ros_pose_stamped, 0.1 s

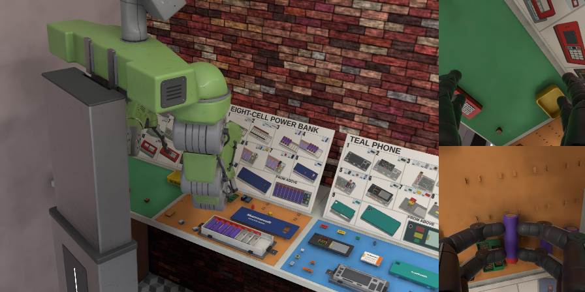R 437 145 18, -3 11 -99, -22 97 11, 12, tips 18 -14 130, 18 14 130, -18 14 130, -18 -15 130. L 338 456 110, 0 -1 -100, 92 -39 0, 126, tips 18 74 147, 18 -74 147, -18 -74 147, -18 74 147. Base. Camera -628 -1095 1029, 58 68 -45, 77 -64 4
right_pose: {position: {x: 0.4368, y: 0.1454, z: 0.0176}, orientation: {x: 0.112, y: -0.992, z: -0.056, w: 0.011}}
right_gripper: {position: 0.0121}
right_thumb: {thumb_x: 0.0184, thumb_y: -0.0144, thumb_z: 0.1303}
right_index: {index_x: 0.0184, index_y: 0.0137, index_z: 0.1301}
right_middle: {middle_x: -0.0184, middle_y: 0.0136, middle_z: 0.1300}
right_ring: {ring_x: -0.0184, ring_y: -0.0147, ring_z: 0.1302}
left_pose: {position: {x: 0.3382, y: 0.4564, z: 0.1103}, orientation: {x: 0.833, y: 0.553, z: -0.003, w: 0.001}}
left_gripper: {position: 0.1261}
left_thumb: {thumb_x: 0.0184, thumb_y: 0.0740, thumb_z: 0.1466}
left_index: {index_x: 0.0184, index_y: -0.0741, index_z: 0.1465}
left_middle: {middle_x: -0.0184, middle_y: -0.0741, middle_z: 0.1465}
left_ring: {ring_x: -0.0184, ring_y: 0.0741, ring_z: 0.1465}
base: {forward: 0.0000, left: 0.0000, turn_left: 0.000}

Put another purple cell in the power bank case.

right_pose: {position: {x: 0.4200, y: 0.1047, z: 0.0365}, orientation: {x: 0.125, y: -0.990, z: -0.063, w: 0.014}}
right_gripper: {position: 0.0000}
right_thumb: {thumb_x: 0.0184, thumb_y: -0.0111, thumb_z: 0.1283}
right_index: {index_x: 0.0184, index_y: 0.0068, index_z: 0.1267}
right_middle: {middle_x: -0.0184, middle_y: 0.0071, middle_z: 0.1266}
right_ring: {ring_x: -0.0184, ring_y: -0.0073, ring_z: 0.1267}
left_pose: {position: {x: 0.3381, y: 0.4560, z: 0.1106}, orientation: {x: 0.833, y: 0.553, z: -0.003, w: 0.001}}
base: {forward: 0.0001, left: 0.0000, turn_left: 0.000}
